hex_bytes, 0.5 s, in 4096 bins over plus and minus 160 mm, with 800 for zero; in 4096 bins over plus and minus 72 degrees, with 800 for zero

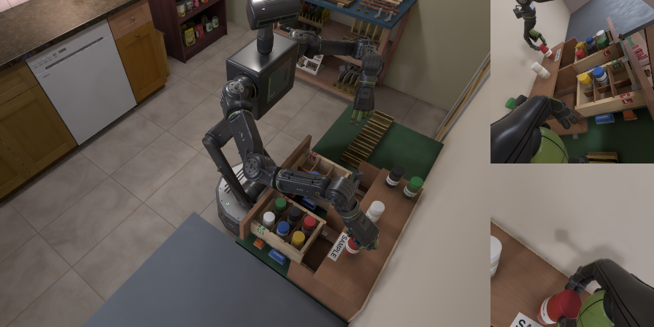R 347 947 427, 0 100 0, 79 0 -61, 36, tips 15 19 124, 24 70 125, 7 70 125, -10 40 61, -21 40 55. L 442 949 962, -1 100 -1, 22 1 98, 49, tips 15 -15 124, 24 -79 125, 6 -79 125, -10 -40 66, -22 -39 59. Base. Camera 1213, 0 79 61, 100 1 0

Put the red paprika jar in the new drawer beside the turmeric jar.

BF257C6FF7F580278EC958108527F47FF7E37FB7FC7E57F780280E7E17F480C7D58008008008008008007E0800800800800800800800800800800800800800800800800800800
